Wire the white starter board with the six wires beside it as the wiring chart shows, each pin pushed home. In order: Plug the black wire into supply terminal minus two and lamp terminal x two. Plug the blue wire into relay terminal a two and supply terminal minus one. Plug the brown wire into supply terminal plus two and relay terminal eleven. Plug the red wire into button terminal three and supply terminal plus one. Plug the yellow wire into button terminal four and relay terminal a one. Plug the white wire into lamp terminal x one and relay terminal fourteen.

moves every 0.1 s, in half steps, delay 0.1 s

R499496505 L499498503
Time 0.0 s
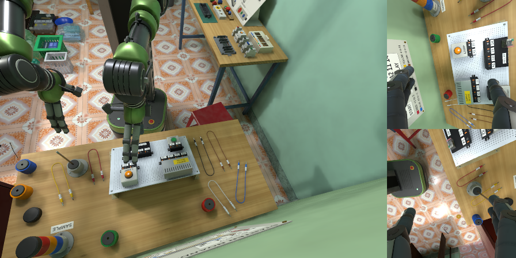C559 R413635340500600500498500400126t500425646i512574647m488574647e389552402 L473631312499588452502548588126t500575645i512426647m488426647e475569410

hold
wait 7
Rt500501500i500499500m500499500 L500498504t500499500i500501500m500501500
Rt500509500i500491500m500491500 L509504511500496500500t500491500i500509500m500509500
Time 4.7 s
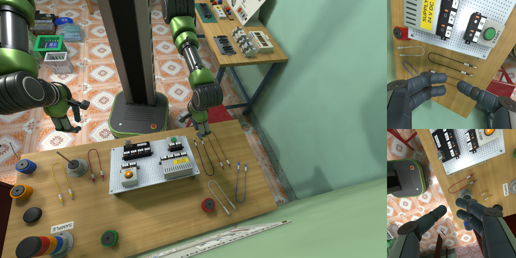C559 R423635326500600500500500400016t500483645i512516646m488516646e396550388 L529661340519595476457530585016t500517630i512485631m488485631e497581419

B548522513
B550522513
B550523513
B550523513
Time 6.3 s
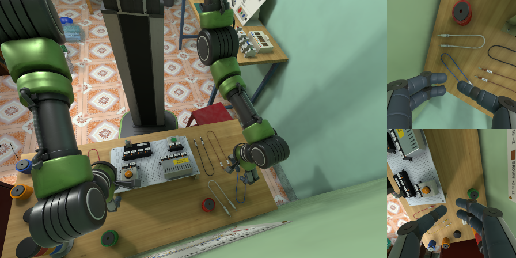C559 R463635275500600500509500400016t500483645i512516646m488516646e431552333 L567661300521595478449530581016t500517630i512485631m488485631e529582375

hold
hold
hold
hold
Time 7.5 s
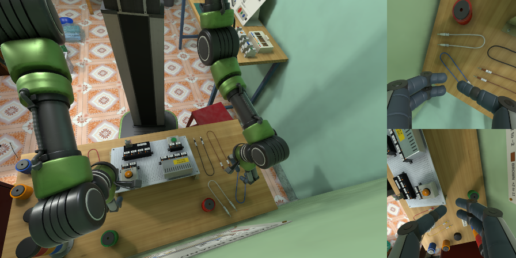C559 R464636275503600500509500400016t500483645i512516646m488516646e431552333 L567662300521595479446529579016t500517630i512485631m488485631e529582375

R522526517498508457500 L476516542507462500500
R522526522498508453500 L474518547508456502500
R521522527500508452500 L473520548508454502500
R519516533501508451500 L473520548510454501500
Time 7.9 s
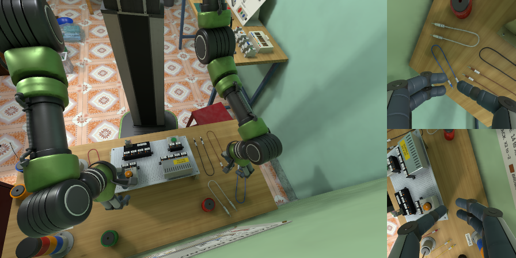C559 R468641277526596499504498400016t500483645i512516646m488516646e426560338 L563665307524596488430526567016t500517630i512485631m488485631e527584378

R516508539501508451500 L473522548510454501500
R514502543501508451500 L472520547510454501500
R508496549500508449500 L471522549508452502500
R505492553500508449500 L473520548508452502500
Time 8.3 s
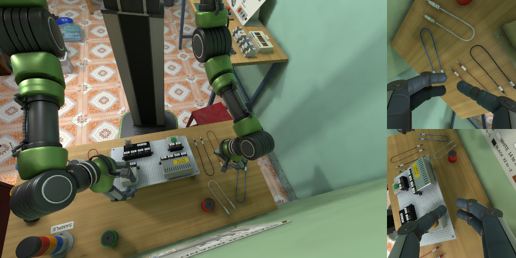C559 R472642283551586498499498400016t500483645i512516646m488516646e419570346 L559668315525597500415522547016t500517630i512485631m488485631e525586382

R503490556500508449500 L473518548510454501500
R504488558500508449500 L474518547510454501500
R506488559499508450500 L474516547510454501500
R510490561500510452500 L474516547508454502500
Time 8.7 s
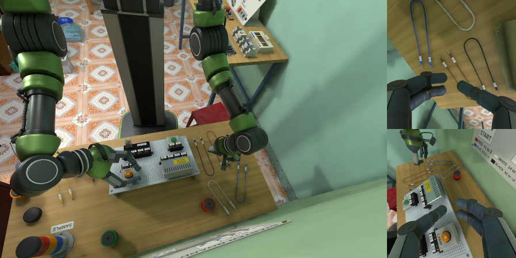C559 R474640292573568494494498400016t500483645i512516646m488516646e412580358 L555672323523597512405520524016t500517630i512485631m488485631e524588386

R514492559498510453500 L474512547508454502500
R513492557498512457500 L474512550508454502500
R511492551497510463500 L474512550509454504500
R509494543496510470500 L474514550511454503500
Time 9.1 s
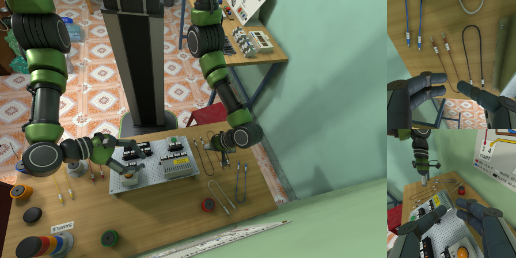C559 R476638301588547489487499401016t500483645i512516646m488516646e408586369 L551674331517596522402518499016t500517630i512485631m488485631e522590391

R506496531499508478500 L474514547511454503500
R505498520498506485500 L473516548510454501500
R503498512 L472518547510454501500
L469522546510454501500
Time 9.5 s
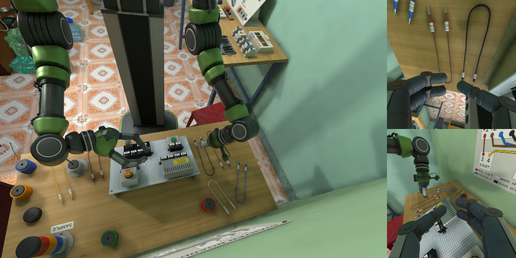C559 R478638306592535484483500401016t500483645i512516646m488516646e406589377 L547677339509594532405518474016t500517630i512485631m488485631e520591397

L467526542510454501500
L466528541510454501500
L468532537510456501500
L471536533510460501500
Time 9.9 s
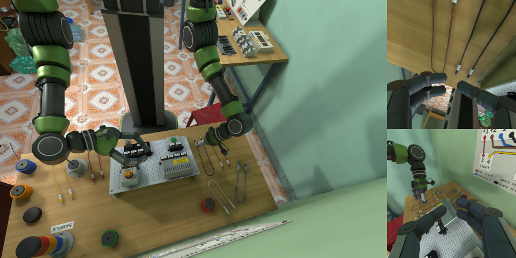C559 R478638306593534484483500401016t500483645i512516646m488516646e406589378 L541681346499592538415519451016t500517630i512485631m488485631e518592402

L476546526507468500500
L483552519504478500500
L488548512502486499500
L494536506
